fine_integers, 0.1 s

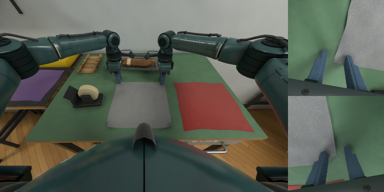R 546 -98 839, -8 -1 -100, 100 1 -8, 30. L 554 140 840, -6 0 -100, -100 0 6, 31. Base. Head 0 50. Camera 106 0 1226, 64 0 -77, 0 -100 0
54563,-9768,83888,-21729,-21981,928,3033,55387,13988,83951,21862,-21868,-666,3104,0,0,0,9,8719

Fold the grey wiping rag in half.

54563,-9767,83588,-21729,-21982,927,3033,55387,13987,83651,21859,-21872,-665,3104,0,-1,0,29,8717
